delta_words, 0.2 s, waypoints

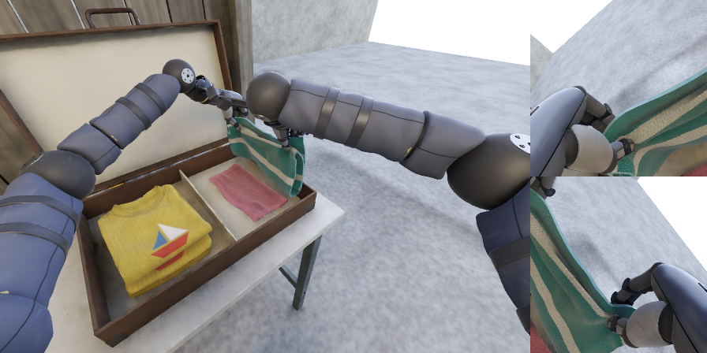R 57 299 476, 14 98 16, 36 -20 91, 1, tips 14 43 124, 24 59 125, 9 60 124, -10 43 56, -22 42 51. L -82 321 627, 16 98 13, -72 21 -67, 1, tips 21 -42 124, 19 -60 126, 3 -55 126, -13 -51 122, -28 -53 110. Base. Head 12 40. Camera 499, 0 64 76, 100 0 0

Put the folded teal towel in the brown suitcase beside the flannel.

R right 1 down 20 tipaway 0 close 1t507539476i496480491m496484492r500500500l500500500 L down 16 tipaway 0 close 1t500463477i501525490m502512493r500500500l500500500 B500500500 E499500
